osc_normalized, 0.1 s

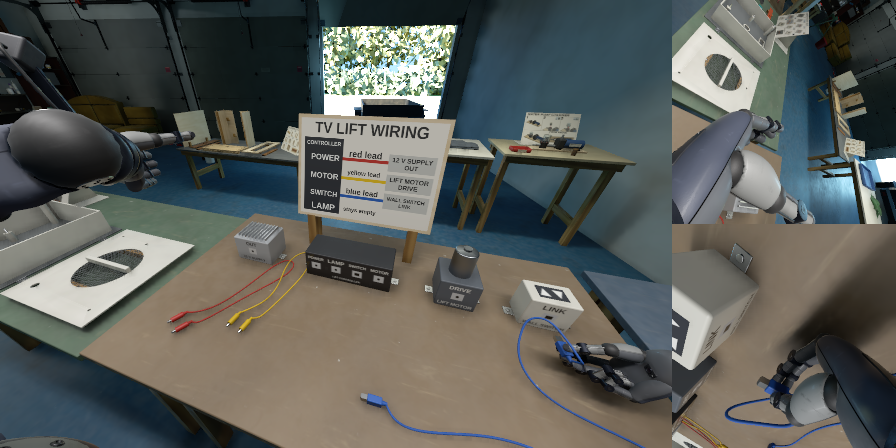R 526 -334 62, 6 99 -13, 11 -13 -99, 6, tips 15 35 124, 23 57 125, 7 57 125, -10 43 56, -22 42 51. L 452 470 416, 99 9 -11, 13 -91 40, 96, tips 15 12 123, 21 -106 124, 4 -106 125, -13 -107 122, -28 -104 102. Base. Head 19 32. Camera 135 28 524, 80 27 -53, 32 -95 0

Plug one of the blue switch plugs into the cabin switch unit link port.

[0.008, -0.031, -0.008, 0.022, 0.057, -0.054, 1.00, 0.000, 0.000, 0.000, 0.000, 0.000, 0.000, 0.000, 0.000, 0.000, 0.000, 0.000, 0.000, 0.000, 0.000, 0.000, 0.000, 0.000, 0.000, 0.000, 0.000, 0.000, -1.00, 0.000, 0.000, 0.000, 0.000, 0.000, 0.000, 0.000, 0.000, 0.000, 0.000, 0.000, 0.000, 0.000, 0.000, 0.000, 0.000, 0.000, 0.000, 0.000, 0.000]
